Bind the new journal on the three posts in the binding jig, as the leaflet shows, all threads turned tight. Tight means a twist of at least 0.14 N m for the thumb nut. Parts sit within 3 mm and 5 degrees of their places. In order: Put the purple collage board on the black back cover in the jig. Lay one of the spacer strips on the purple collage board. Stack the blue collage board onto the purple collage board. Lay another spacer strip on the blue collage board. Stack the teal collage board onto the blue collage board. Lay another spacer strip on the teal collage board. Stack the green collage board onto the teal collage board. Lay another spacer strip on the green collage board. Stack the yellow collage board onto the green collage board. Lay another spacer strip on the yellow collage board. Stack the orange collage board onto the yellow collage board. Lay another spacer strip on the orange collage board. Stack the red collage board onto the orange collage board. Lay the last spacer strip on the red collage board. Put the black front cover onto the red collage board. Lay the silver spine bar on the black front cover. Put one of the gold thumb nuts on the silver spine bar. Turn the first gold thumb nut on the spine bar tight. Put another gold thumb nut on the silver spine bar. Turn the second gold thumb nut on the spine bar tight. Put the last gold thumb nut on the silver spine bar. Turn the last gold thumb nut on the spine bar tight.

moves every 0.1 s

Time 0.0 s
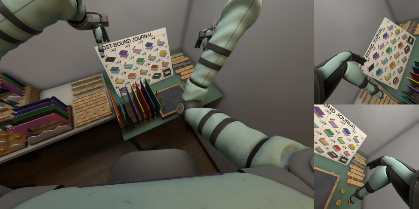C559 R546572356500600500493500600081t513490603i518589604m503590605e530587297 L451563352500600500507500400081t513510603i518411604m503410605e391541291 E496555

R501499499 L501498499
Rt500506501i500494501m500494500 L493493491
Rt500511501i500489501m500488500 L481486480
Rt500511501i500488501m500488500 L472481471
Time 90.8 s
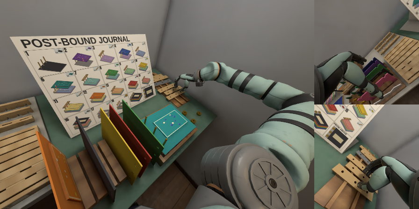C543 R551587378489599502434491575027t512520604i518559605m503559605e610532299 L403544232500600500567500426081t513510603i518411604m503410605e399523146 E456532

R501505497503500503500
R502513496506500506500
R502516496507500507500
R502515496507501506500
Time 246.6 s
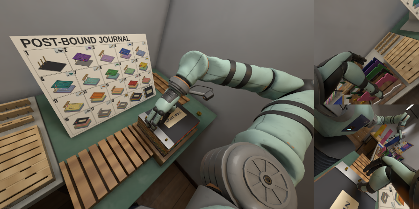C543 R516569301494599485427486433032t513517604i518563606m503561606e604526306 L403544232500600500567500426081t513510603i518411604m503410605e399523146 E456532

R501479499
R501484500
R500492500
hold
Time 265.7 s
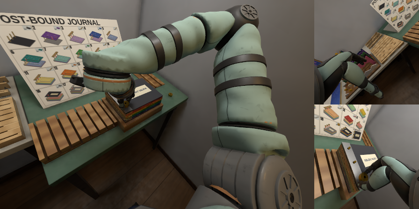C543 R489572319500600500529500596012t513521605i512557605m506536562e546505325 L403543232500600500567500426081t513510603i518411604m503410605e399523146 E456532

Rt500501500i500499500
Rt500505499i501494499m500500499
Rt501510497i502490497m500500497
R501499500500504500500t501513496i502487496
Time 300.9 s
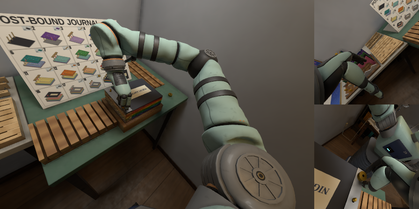C543 R487573318500600500549500413006t504528602i513556605m505538553e545532335 L403544232500600500567500426081t513510603i518411604m503410605e399523146 E456532

R494499495i500501500
R494499496t503490501i500507501m500499503
R496499497t506491502i500506501m500499506
R498498497t507492502i500503501m500499507
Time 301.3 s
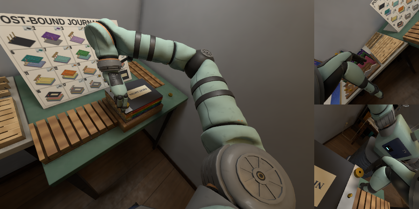C543 R484573317500600500549500413017t508519604i513561605m505537556e542532335 L403544232500600500567500426081t513510603i518411604m503410605e399523146 E456532

R499498498i500501500m500500506
Rt503498501m500500504
R500499499
Rm500500502
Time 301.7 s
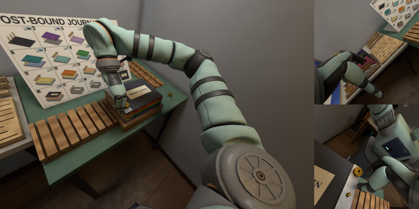C543 R484573316500600500549500413020t512517605i513562605m505536561e542532335 L403544232500600500567500426081t513510603i518411604m503410605e399523146 E456532

Rt501500500
Rt501498500i500502500
R502496499
R502492499
R501486499
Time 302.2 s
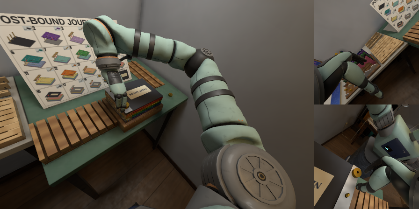C543 R484571316500600500549500413022t512515605i513563605m505536562e542532335 L403544232500600500567500426081t513510603i518411604m503410605e399523146 E456532

R501482499
R501487499
hold
hold
hold
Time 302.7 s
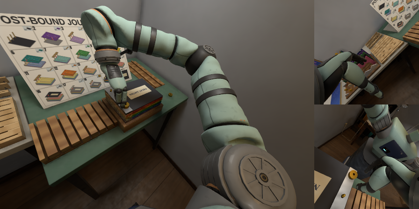C543 R484567316500600500549500413022t512515605i513564605m505536563e542529334 L403544232500600500567500426081t513510603i518411604m503410605e399523146 E456532

R510495511500495500500t500498500i500502500
R520491522500490500500
R528490530500488500500
R532492535500488500500
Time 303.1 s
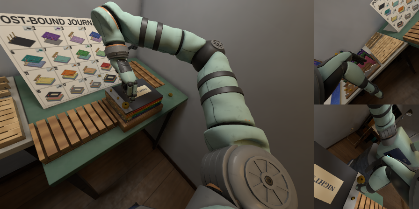C543 R491564325500600500559500419025t512513605i513565605m505536563e546523333 L403544232500600500567500426081t513510603i518411604m503410605e399523146 E456532

R532495538500489500500e513473490
R532498539501490500500e508470488
R532502540501491500500e505477490
R531505540501491499500
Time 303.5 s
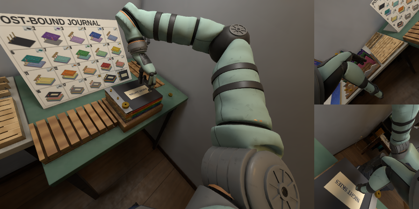C543 R505564342499600499570500429025t512513605i513565605m505536563e552513328 L403544232500600500568500426081t513510603i518411604m503410605e399523146 E456531

R530510540501491499500
R528515540501492500500
R525520538502492500500
R522525536502492499500
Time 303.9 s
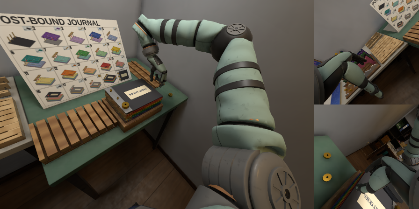C543 R516571359499600499578500438025t512513605i513565605m505536563e553513329 L403544232500600500567500426081t513510603i518411604m503410605e399523146 E456532

R517531532501492499500
R513534527501493500500
R508529518501495500500
R504522510502497500500
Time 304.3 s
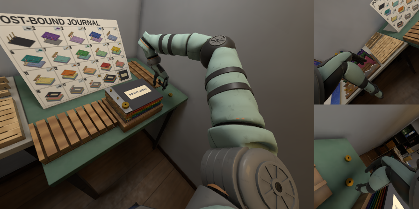C544 R522585371500600499584499446025t512513605i513565605m505536563e549521332 L403544232500600500567500426081t513510603i518411604m503410605e399523145 E456532

R501511503
R501502500
hold
hold
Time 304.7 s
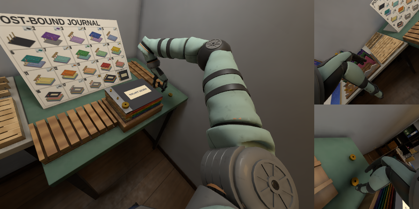C543 R522589372500600500585500447025t512513605i513565605m505536563e549523333 L403544232500600500567500426081t513510603i518411604m503410605e399523146 E456532

hold
hold
R500510500t500502500i500499500
R499519501500499500500t500507499i500495500m500500499
R500519501t500503500i500498500m500501500e495517505
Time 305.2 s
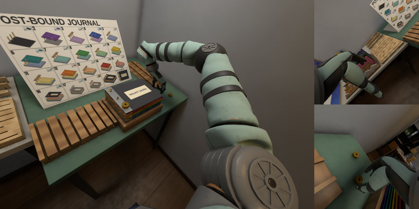C543 R522594373500600500585500447021t512516604i513563605m505536562e548526333 L403544232500600500567500426081t513510603i518411604m503410605e399523146 E456531

R500515499t500503500i500497500m500500499
R501511498t500499500i499500500m500500501
R501506498
R501502499
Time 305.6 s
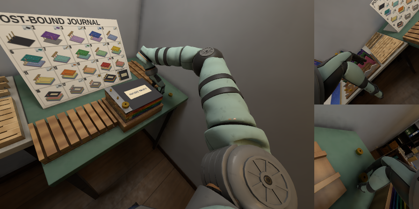C544 R522599373500600500585500447020t512517604i512562605m505536563e548529334 L403543232500600500567500426081t513510603i518411604m503410605e399523146 E456532

hold
Ri501500500
hold
Rt500502500i500497500
Rt500505500i500495500
hold
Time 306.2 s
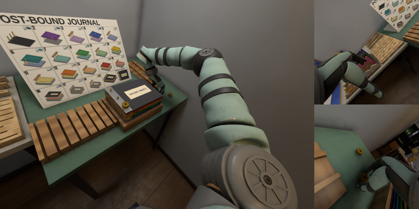C544 R522599373500600500585500447017t512519604i512561605m505537563e548529334 L403543232500600500567500426081t513510603i518411604m503410605e399523146 E456532

Rt500504500i500495500
Rt500504500i500495500
Rt500504500i500494500
Rt500504500i500494500
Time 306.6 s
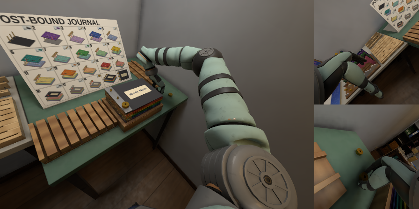C543 R522598373500600500585500447012t513523605i512559606m505537563e548529334 L403543232500600500567500426081t513510603i518411604m503410605e399523146 E456532

Rt500502500i501493500
Rt500504499i501493498m500500499
Rt501509497i502488496m500500497
Rt501513496i502485495
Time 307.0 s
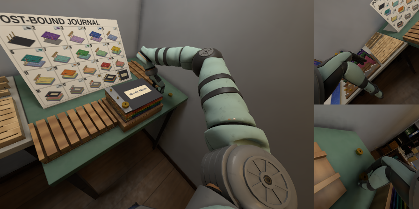C544 R522599373500600500585500447010t513524604i513556605m505537561e548529334 L403543232500600500567500426081t513510603i518411604m503410605e399523146 E456532

Rm500500497
Rt501513496m500500497
hold
Rm500500497
R501497499500499500500
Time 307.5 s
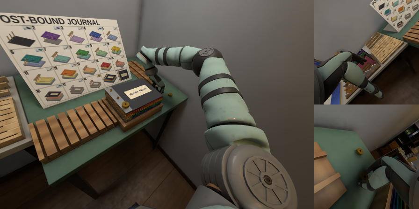C544 R522599373500600500585500447009t513524604i512556605m505537557e548529334 L403543232500600500567500426081t513510603i518411604m503410605e399523146 E456532

R501484499500492500500
R501468500500483500500m500500498
R500458497500470500500
R497455493500457500500
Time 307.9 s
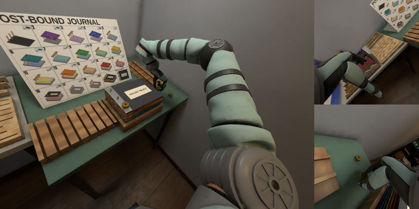C544 R522587372500600500596500472009t513524604i512556605m505537555e551521331 L403543231500600500567500426081t513510603i518411604m503410605e399523145 E456532

R491458488500452500500m500501498
R486463483500451500500
R481470478499451499500
R476475474499451499500
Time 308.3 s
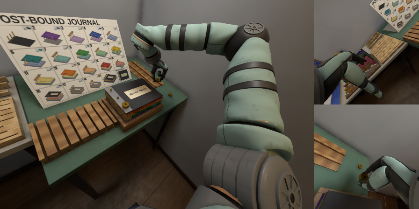C544 R516572366500600500589500545010t513524604i512556605m505538553e561509325 L403543232500600500567500426081t513510603i518411604m503410605e399523146 E456532

R472480469500452500500
R470484466500452501500
R469488465499452500500
R469492464499452500500
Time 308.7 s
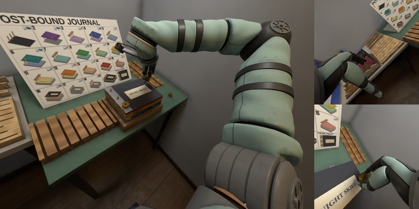C543 R502565352501600501534499594010t513524604i512556605m505538553e568507322 L403543232500600500567500426081t513510603i518411604m503410605e399523146 E456532

R468496465499451501500
R469499466498451501500
R472502468498451501500
R475503472498451501500
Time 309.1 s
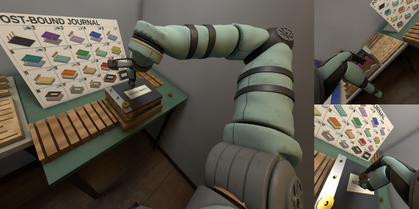C543 R489565337501600501461499592010t513524604i512556605m505538553e572509322 L403543232500600500567500426081t513510603i518411604m503410605e399523146 E456532

R479503476498452501500
R483503481498455501500e507507501
R489503488499464501500e505505501
R494501494499474502500e503504501
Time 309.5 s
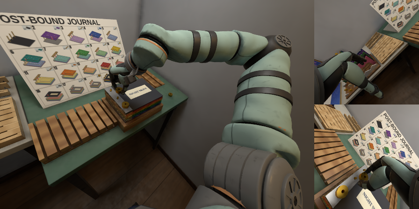C544 R481566328501600501412500548010t513524604i512556605m505538553e575513322 L403543232500600500567500426081t513510603i518411604m503410605e399523146 E456532

R498500498498487501500e501502501
hold
R501499500499500501500
hold
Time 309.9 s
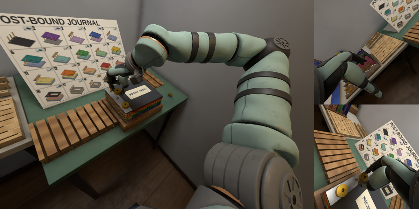C543 R480567328500600500407500537010t513524604i512556605m505538553e576513323 L403544232500600500567500426081t513510603i518411604m503410605e399523146 E456532

hold
R501502499
R501506499
R501506499
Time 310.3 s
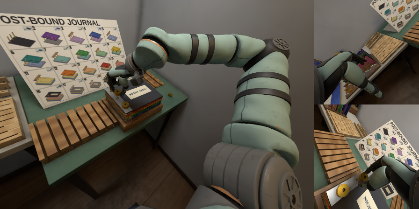C543 R480569328500600500407500538010t513524604i512556605m505538553e576514323 L403544232500600500567500426081t513510603i518411604m503410605e399523146 E456532

R501504499
R501502500
hold
hold
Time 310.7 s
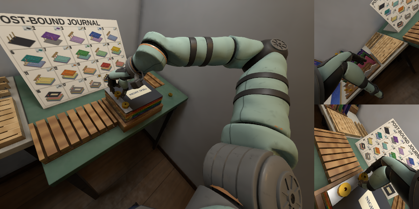C543 R480570328500600500407500538010t513524604i512556605m505538553e576514323 L403544232500600500567500426081t513510603i518411604m503410605e399523146 E456532

hold
R501499499500500499500
hold
R500500499
R500501499
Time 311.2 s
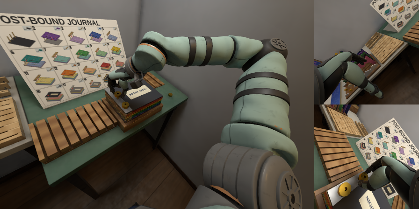C543 R480571328501600500407501538010t513524604i512556605m505538553e575514323 L403544232500600500567500426081t513510603i518411604m503410605e399523146 E456532

R501501499
R501501499
R501502499
R501502499
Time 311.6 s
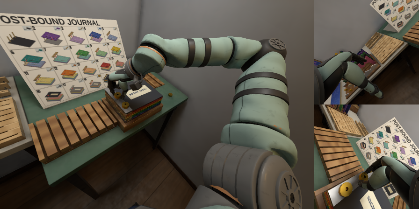C543 R480572328501600500407501538010t513524604i512556605m505538553e575514323 L403544232500600500567500426081t513510603i518411604m503410605e399523146 E456532

hold
hold
R501500499500523500500
R501500499500547500500
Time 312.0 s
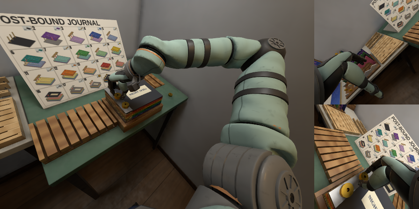C543 R480572328501600499413501550010t513524604i512556605m505538553e573514324 L403544232500600500567500426081t513510603i518411604m503410605e399523146 E456532

R501499498501556500500
R500499499501557500500e448475500
R500499499501557500500
R501499499501557499500
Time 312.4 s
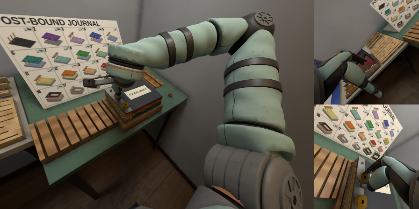C543 R480573328500600499480501598010t512524604i512556605m505538553e554505324 L403544232500600500568500426081t513510603i518411604m503410605e399523146 E456531

R501499499501558499500
R501499499501558499500
R501499499500557499500
R501499499500557499500
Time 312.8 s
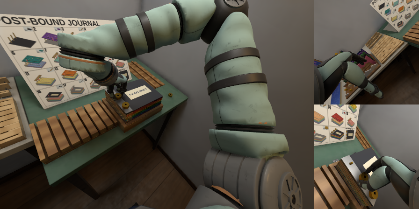C543 R480573328500600499562501578010t512524604i512556605m505538553e534502322 L403544232500600500568500426081t513510603i518411604m503410605e399523146 E456532

R501499499501556500500
R501499499501556500500
R501499500500556500500
R501499500500556500500
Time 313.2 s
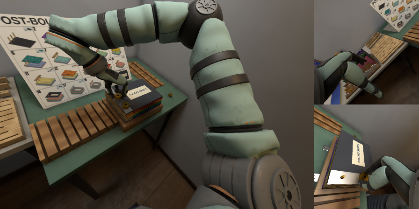C543 R480573328500600500600500503010t513524604i512556605m505538553e526508323 L403544232500600500568500426081t513510603i518411604m503410605e399523146 E456532

R501499500500556500500
R501500500500556500500
R501500500500556500500
R501499500500556500500
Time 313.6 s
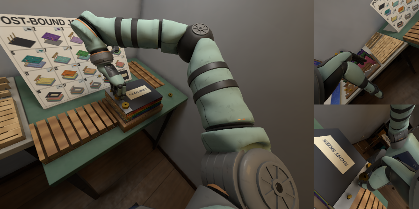C543 R480573328500600500567500426010t513524604i512556605m505538553e532519330 L403544232500600500567500426081t513510603i518411604m503410605e399523146 E456532

R502499500500556500500
R502500500500556500500
R502500500500556501500
R502499500500557501500e548506500
